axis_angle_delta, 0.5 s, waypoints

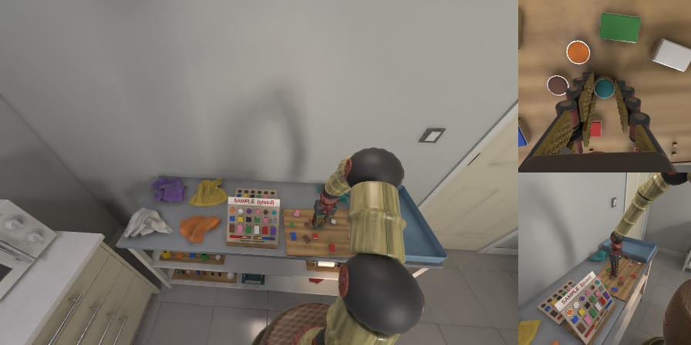R 524 -253 836, -1 0 -100, -28 -96 0, 24. Base. Camera 58 170 1743, 70 -16 -69, -22 -98 0

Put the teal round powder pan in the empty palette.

position: 1.0 0.8 2.7; rotation: -0.12 -0.99 0.00 0.4; gripper: 1.9
base: 0.0 0.0 0.0
